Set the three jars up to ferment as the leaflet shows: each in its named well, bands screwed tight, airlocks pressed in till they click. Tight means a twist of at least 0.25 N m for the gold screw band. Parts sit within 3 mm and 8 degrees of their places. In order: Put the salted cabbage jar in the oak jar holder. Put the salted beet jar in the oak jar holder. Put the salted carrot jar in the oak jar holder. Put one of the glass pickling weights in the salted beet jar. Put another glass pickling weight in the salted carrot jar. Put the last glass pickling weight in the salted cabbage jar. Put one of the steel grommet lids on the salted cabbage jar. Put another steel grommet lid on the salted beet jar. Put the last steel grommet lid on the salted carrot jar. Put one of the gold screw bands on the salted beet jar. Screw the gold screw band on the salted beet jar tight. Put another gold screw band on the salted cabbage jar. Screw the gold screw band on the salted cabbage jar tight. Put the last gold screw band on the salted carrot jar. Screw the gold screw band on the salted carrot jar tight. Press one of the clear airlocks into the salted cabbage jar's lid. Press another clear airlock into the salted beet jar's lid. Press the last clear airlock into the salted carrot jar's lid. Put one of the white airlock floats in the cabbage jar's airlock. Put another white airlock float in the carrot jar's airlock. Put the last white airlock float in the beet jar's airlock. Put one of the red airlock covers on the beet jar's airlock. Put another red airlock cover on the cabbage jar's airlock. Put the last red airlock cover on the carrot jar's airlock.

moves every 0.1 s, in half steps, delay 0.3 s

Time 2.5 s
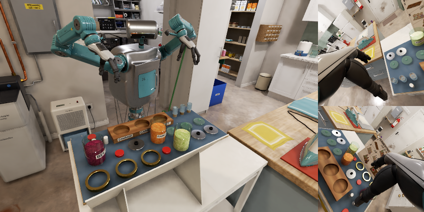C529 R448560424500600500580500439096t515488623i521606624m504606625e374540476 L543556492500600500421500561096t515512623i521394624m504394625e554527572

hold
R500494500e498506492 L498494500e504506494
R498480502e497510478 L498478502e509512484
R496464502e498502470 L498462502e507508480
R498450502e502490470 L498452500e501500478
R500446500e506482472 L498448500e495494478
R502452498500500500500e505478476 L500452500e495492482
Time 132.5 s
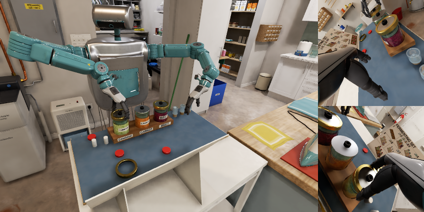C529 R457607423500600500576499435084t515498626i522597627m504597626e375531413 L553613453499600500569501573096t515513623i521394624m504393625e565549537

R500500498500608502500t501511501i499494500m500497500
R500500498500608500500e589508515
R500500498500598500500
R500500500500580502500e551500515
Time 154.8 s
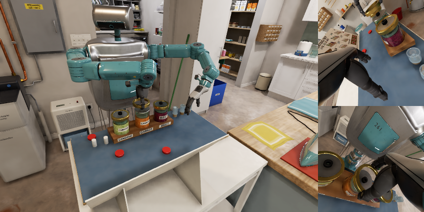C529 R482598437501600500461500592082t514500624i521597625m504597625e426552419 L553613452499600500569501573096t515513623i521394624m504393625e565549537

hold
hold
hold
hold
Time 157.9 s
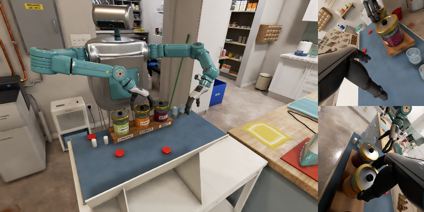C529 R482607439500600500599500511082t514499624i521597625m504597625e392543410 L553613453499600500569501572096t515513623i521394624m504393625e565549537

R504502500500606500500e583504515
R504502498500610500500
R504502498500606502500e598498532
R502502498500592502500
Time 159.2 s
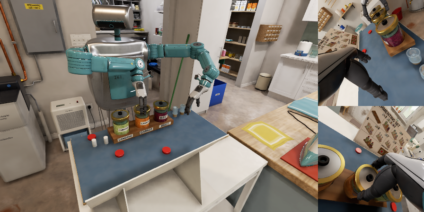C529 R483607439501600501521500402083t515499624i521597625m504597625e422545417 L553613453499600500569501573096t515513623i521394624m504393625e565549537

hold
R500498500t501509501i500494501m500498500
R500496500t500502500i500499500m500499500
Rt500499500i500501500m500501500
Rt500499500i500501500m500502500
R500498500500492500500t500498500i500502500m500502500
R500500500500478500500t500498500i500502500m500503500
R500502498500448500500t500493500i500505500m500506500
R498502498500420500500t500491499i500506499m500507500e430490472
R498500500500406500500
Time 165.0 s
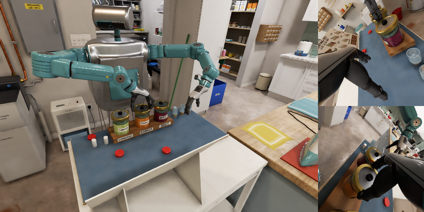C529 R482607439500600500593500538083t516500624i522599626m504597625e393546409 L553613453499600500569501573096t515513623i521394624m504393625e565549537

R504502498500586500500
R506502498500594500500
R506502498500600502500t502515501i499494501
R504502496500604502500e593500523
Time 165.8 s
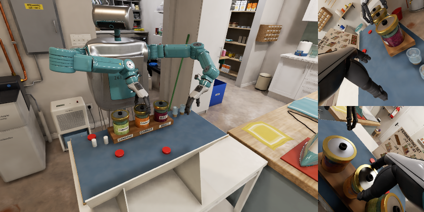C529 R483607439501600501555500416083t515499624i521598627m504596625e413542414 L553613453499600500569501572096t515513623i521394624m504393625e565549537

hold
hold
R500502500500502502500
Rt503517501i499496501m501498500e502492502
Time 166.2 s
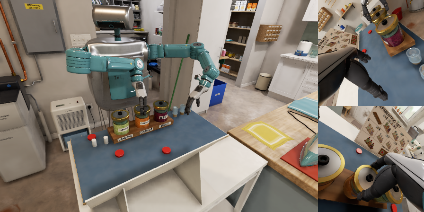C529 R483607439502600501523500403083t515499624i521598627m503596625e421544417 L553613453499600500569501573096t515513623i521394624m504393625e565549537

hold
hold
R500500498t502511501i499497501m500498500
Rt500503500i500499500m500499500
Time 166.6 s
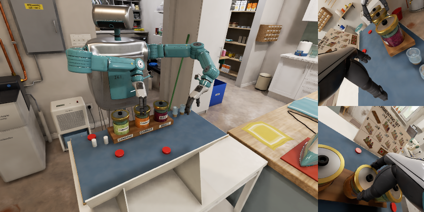C529 R483608439501600500522500402083t515499624i521598627m504597625e422543418 L553613453499600500569501572096t515513623i521394624m504393625e565549537

Rt500499500i501500500m500501500
R502502498500498500500t500498500i500501500
R500502498500492500500t500498500m500502500
R500500500500478500500t500499500m500503500
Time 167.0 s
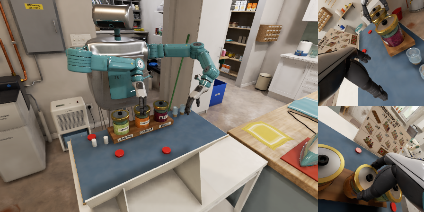C529 R483608439501600501522500402085t515498624i521599626m503597625e422543418 L553613453499600500569501572096t515513623i521394624m504393625e565549537

R500500500500444500500t500494500i500501500m500507500
R500500500500414500500t500490498i500504499m500507500
R498500500500398498500i500505498e408494469
R496500500500394498500t500497500i500505499
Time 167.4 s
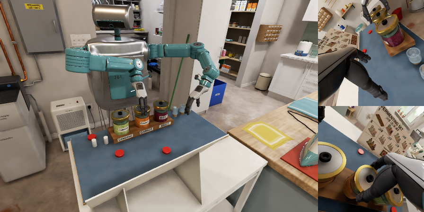C529 R483608439501600501534500406089t515495624i521599626m504600625e420543417 L553613453499600500569501573096t515513623i521394624m504393625e565549537

R498498502500396498500
R498498500500400500500t500502501
R498498500500408500500m501501500e456488497 Le500498500
R500498500500418498500i500501500
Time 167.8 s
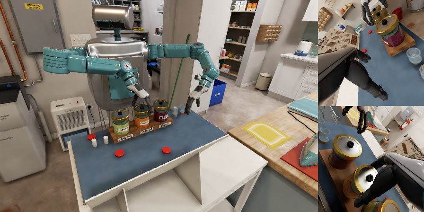C529 R482608439500600501588500453096t515486622i521603625m503606625e403542411 L553613452499600500569501573096t515513623i521394624m504393625e565549537

R502500498502426498500
R502500496502430498500
R500500498500426498500e504558492
R498500500498416498500
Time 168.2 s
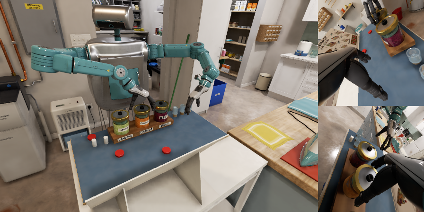C529 R482608439500600500598500522096t515488623i521606624m504607625e393541410 L553613453499600500569501573096t515513623i521394624m504393625e565549537

R498500500500406500500
R500500500500398500500
R502500500500394498500
R502500500498394498500e593514525
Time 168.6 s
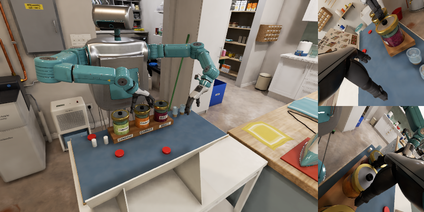C529 R482608439500600500575500567096t515488623i521606624m504607625e395551409 L553613452500600500569501573096t515513623i521394624m504393625e565549537

R500502502498404500500
R500500500498422502500
R500500500498448502500
hold
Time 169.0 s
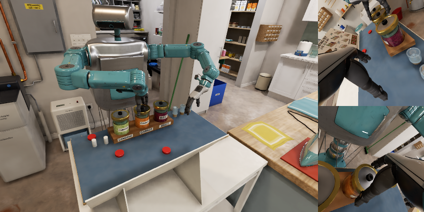C529 R482608439502600501508498600096t515488623i521606624m504607625e411558412 L553613452499600500569500573096t515513623i521394624m504393625e565549537

hold
R498500498498500500500
hold
hold
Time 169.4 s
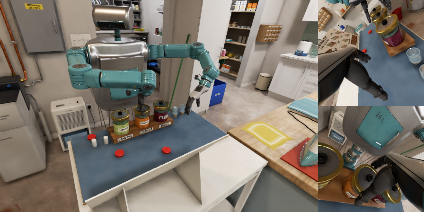C529 R482608439500600502478499597096t515488623i521606624m504607625e421559416 L553613453499600500569501573096t515513623i521394624m504393625e565549537

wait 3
Rt500504501i500495501m500495500
Rt500510501i500490501m500489500
Rt500511501i500488501m500488500
Rt500513500i500488500m500488500
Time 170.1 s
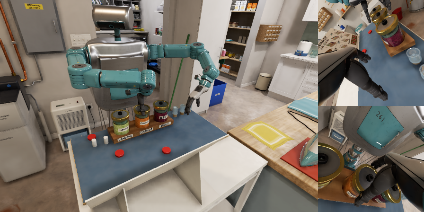C529 R482608439501600501478499597096t515488623i521606624m504607625e421558416 L553613453499600500569501573096t515513623i521394624m504393625e565549537

Rt500506500i500499500m499500500
R502502498t500515502i500492501m500497500
R502508498t501530501i499480502m500490500
R500512500t502543496i499469500m500483499
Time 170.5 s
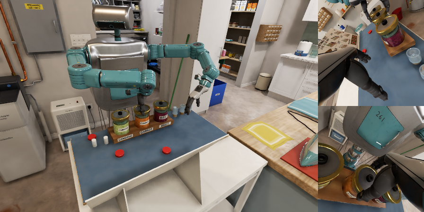C529 R482608439501600501478499597083t515498624i521595625m504596625e421559416 L553613453499600500569501573096t515513623i521394624m504393625e565549537

R500516500
R500518500t502543495i499469499m501484499
Rm501484499
R500518500t502544494i499470499
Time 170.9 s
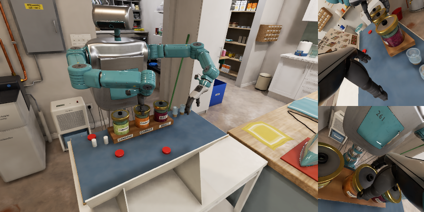C529 R482608439501600501478499597080t515500625i521596625m504596625e421559416 L553613453499600500569501573096t515513623i521394624m504393625e565549537

R500518500500510500500
R500518500500532502500
R500520500500556502500
R500520500500578502500
R500518500500590500500
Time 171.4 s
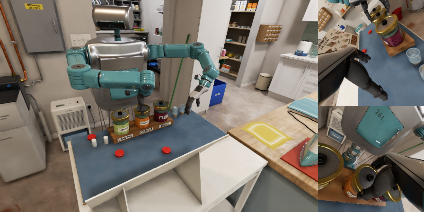C529 R482608439501600501488500599080t515500625i522595625m504595625e419559415 L553613453499600500569501573096t515513623i521394624m504393625e565549537

R500518500502596500500
R500520500502596502500
R502520500502594502500
R502520500502588500500
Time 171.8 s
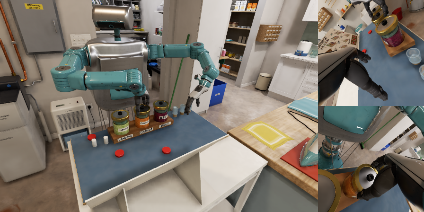C529 R482608439501600500539500592080t515500625i522595625m504595625e407560411 L553613453499600500569501572096t515513623i521394624m504393625e565549537

R500518500502584500500
R500520500502580502500
R500520500502580502500
R500520500502582502500
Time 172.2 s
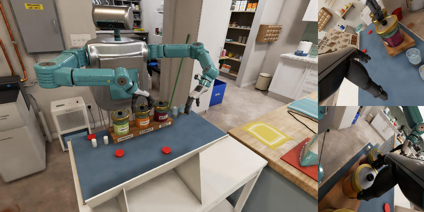C529 R482609439501600500591499541080t515499624i522594625m505595625e392554408 L553613453499600500569501573096t515513623i521394624m504393625e565549537

R502520500502588502500
R502520500502586500500
R502520500502574500500
R502520498502560502500
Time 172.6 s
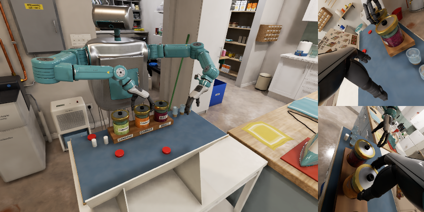C529 R482609439500600500600500491080t514499624i522594625m504595625e392552408 L553613453499600500569501573096t515513623i521394624m504393625e565549537

R502518498500548502500
R502520498500540502500
R502520498502536502500
R500518498502532502500
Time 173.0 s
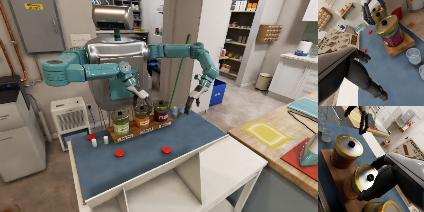C529 R482609439501600501583499444080t513499624i522594625m504594625e400554409 L553613453500600500569501573096t515513623i521394624m504393625e565549537

R500520498500528502500
R500520498500526502500
R500518498502526502500
R500520498502526502500
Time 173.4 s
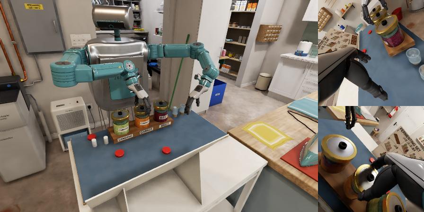C529 R483609439502600500566499425080t513499624i522594625m504594625e407555411 L553613453500600500569501573096t515513623i521394624m504393625e565549537

R500520498502526502500
R500520498502526504500
R500520498502524504500
R500518498502524502500
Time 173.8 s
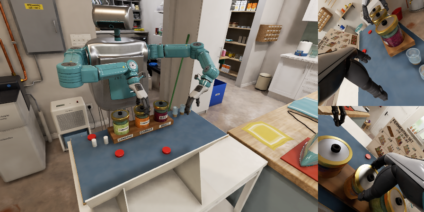C529 R483609439502600500552499414080t512499624i522594625m504595625e412557412 L553613453500600500569501573096t515513623i521394624m504393625e565549537

R500520498502526502500
R500520498502526502500
R502502498500500500500
hold
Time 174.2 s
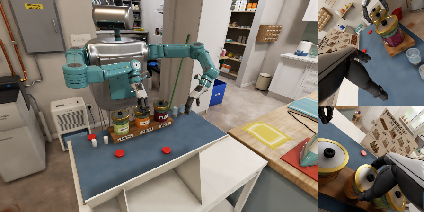C529 R483609439502600500534499406080t509499624i523594625m505595625e418558415 L553613453500600500569501573096t515513623i521394624m504393625e565549537

Rt508545495m500485499
hold
Rt505545495
hold
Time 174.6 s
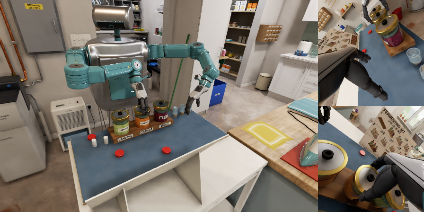C529 R483609439502600500534499406080t510499624i522594625m505595625e418558415 L553613453499600500569501572096t515513623i521394624m504393625e565549537

hold
Rt504545495
hold
hold
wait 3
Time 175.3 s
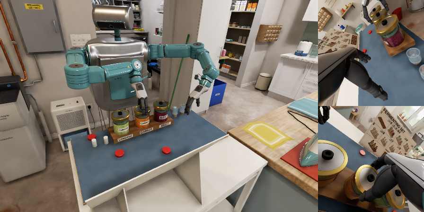C529 R483609439502600500534499406080t509499624i522594625m504595625e418558415 L553613453499600500569501573096t515513623i521394624m504393625e565549537

hold
Rt504545495i499472499
hold
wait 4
R500502498t501523501i499486501m500493500e500492500
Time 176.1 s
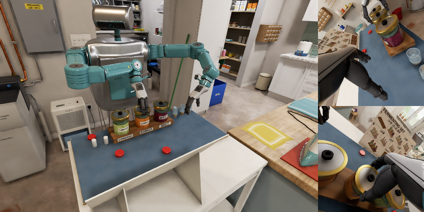C529 R483609439502600500534499406080t508499624i523593625m505595625e418558415 L553613453499600500569501573096t515513623i521394624m504393625e565549537

Rt501500500i500500501m500499500e500484500
Rt500499500i500501500m500501500
Rt500499500i500502500m500502500e500484500
Rt500499500i500502499m500502500
R500498502t500499501i500503500m500503500
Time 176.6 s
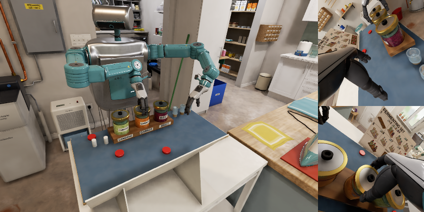C529 R483609439502600500534499406082t507498624i523594626m505595625e418557415 L553613453499600500569501573096t515513623i521394624m504393625e565549537

R500490500t504494500i499508499m500508500
R500480500t506493499i499509499m500509500
R500468500t506495499i498506499e500466502
R500462500e496448502
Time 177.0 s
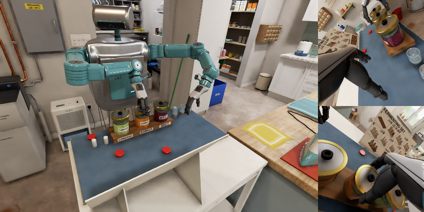C529 R483609439502600500534499406087t507495623i523597625m505598625e418555415 L553613453499600500569501573096t515513623i521394624m504393625e565549537

R500466500t502499500m499500500e498458504
R500476500t502499500
R500488500
hold
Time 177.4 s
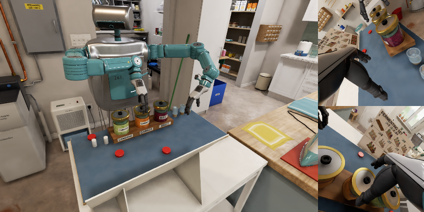C529 R483602439502600500534499406096t513488623i521606624m505607625e418546415 L553613453499600500569501573096t515513623i521394624m504393625e565549537

hold
hold
hold
hold
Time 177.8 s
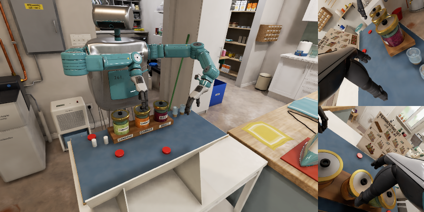C529 R483599439502600500534499406096t515488623i521606624m504606625e418545415 L553613453499600500569501573096t515513623i521394624m504393625e565549537

hold
R502498502500498500500t500503501m500499500
R514488509500486500500t500511501i500494501m500493500
R529476520500472500500t500516501i500489501m500488500
R554482539500462500500t500514500i500488500m500487500
R575494558500460502500t500512500i500489500m500487500
R586508565500464502500t500513500i500488500m500488500e566502538
R588516565500466500500t500507500i500487500m500488500e566508542
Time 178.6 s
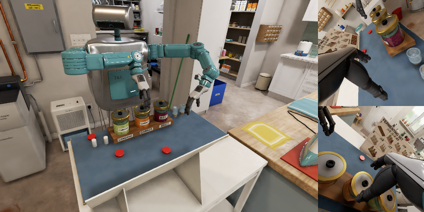C529 R487596442502600500546499411081t515500624i521597626m504597625e420544417 L553613452499600500569501573096t515513623i521394624m504393625e565549537

R586526565500468498500t500506500i500494500m500495500e565518546
R584532565500470498500t500503500i500495500m500495500
R582538563500470498500t500504500m500499500e559548550
R581546561500470500500t501516498i500489499m500494499e551560549
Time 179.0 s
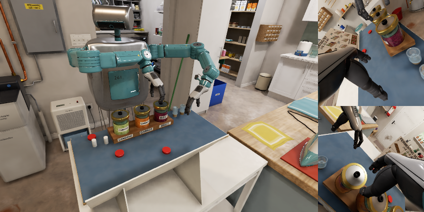C529 R506598455500600500568500427054t515512624i521582625m504582625e435546426 L553613453499600500569501573096t515513623i521394624m504393625e565549537

R575556556500466500500t500503500i500497500m500499500e543572549
R565564550500464498500t500497500i500501500m500499500e532566542
R544560533500468498500e514560527
R523550517500474498500e501552512
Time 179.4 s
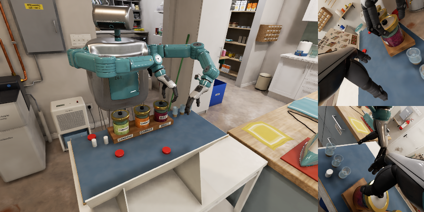C529 R521606467499600500581501441045t515518624i521577625m504579625e444553434 L553613453499600500569501573096t515513623i521394624m504393625e565549537

R510530507e494536502
Re498514500
hold
hold
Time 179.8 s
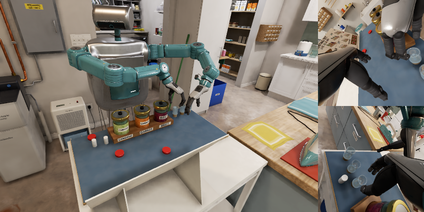C529 R531618474499600500593501463047t515516624i521578625m504578625e449567441 L553613453499600500569501572096t515513623i521394624m504393625e565549537

hold
hold
hold
hold
R500500500500498500500
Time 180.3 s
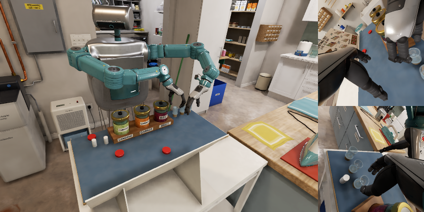C529 R532619474500600500593500463047t515516624i521578625m504578625e449568441 L553613453499600500569501573096t515513623i521394624m504393625e565549537

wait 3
R500514500
R500526502e496526504
R498532502e496538508
R498530502e496534508
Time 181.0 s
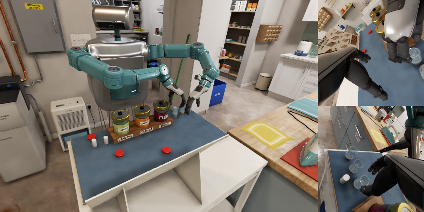C529 R532619474500600500593500464047t515516624i521578625m504578625e448568440 L553613453499600500569501573096t515513623i521394624m504393625e565549537

R500526500e496526506
R500522500e498522506
R500512500e500514504
hold
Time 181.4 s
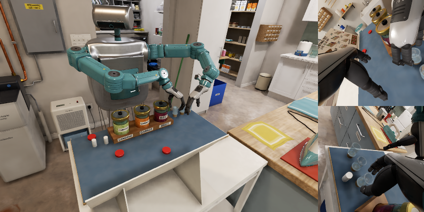C529 R531625475500600500593500464047t515516624i521578625m504578625e448574442 L553613453499600500569501572096t515513623i521394624m504393625e565549537

hold
R500500500
hold
hold
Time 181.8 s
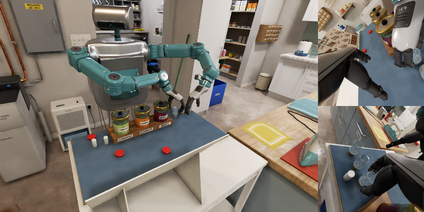C529 R531628475500600500593500464047t515516624i521578625m504578625e447577442 L553613453499600500569501573096t515513623i521394624m504393625e565549537

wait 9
Rt500503500i500497500m500497500
Rt500509500i500491500m500492500
Rt500512500i500488500m500489500
Rt500511500i500488500m500489500
Rt500509500i500495500m500491500
Rt500499500i500498500m500501500
Rt501507498i500495498m500500499
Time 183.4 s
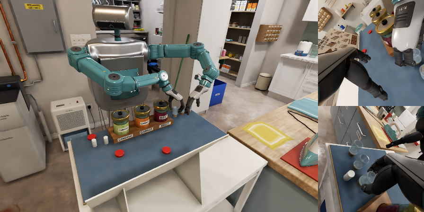C529 R531628475500600500593500464030t515524624i521569625m504569625e447577442 L553613453499600500569501573096t515513623i521394624m504393625e565549537

Rt501514496i499490497m500497498
R500498500t502518495i499488496m500495498
R500488500t501517495
R500470500t501518495i500487496m501494498
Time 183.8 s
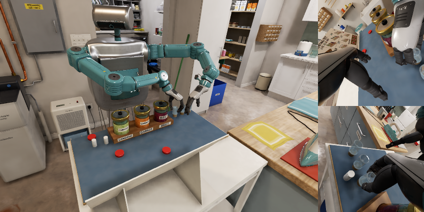C529 R531627475500600500593500464029t515524625i521567626m504568625e447577442 L553613453499600500569501573096t515513623i521394624m504393625e565549537

R498444496
R492420494500502500500
R481406487e494438472
R469402478e484408459
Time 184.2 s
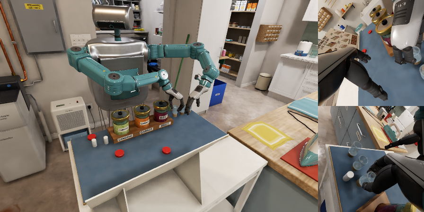C529 R531625475500600500593500464026t515526624i521567625m504567625e447575442 L553613453499600500569501573096t515513623i521394624m504393625e565549537

R456408469e471400452
R446418461500502502500e459408452
R435428454e445442447
R429438450502502502500
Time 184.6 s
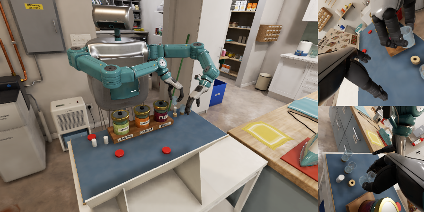C529 R528606472500600500593500463026t515526624i522567625m504567625e446563436 L553613453499600500569501573096t515513623i521394624m504393625e565549537

R423448445t503517495
R419456443500502502500
R417464441
R415472439
